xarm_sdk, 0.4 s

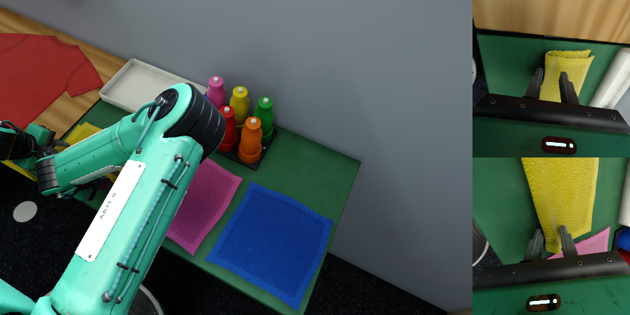R 450 51 27, 49 0 -87, 87 -1 49, 29. L 451 227 29, 50 0 -87, 87 0 50, 28. Base. Camera 224 -421 841, 47 21 -86, 46 -89 4
right.set_servo_cartesian([449.7, 51.0, 26.8, 150.8, -0.4, 89.7])
right.set_gripper_position(222)
left.set_servo_cartesian([450.7, 227.4, 28.6, 149.9, 0.1, 89.7])
left.set_gripper_position(220)
base.move(0.0, 0.0, 0.0)

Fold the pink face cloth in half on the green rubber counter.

right.set_servo_cartesian([447.8, 51.3, 28.1, 151.4, -0.3, 89.7])
right.set_gripper_position(220)
left.set_servo_cartesian([448.9, 227.7, 30.7, 150.4, 0.3, 89.7])
left.set_gripper_position(219)
base.move(0.2, 0.1, 0.0)
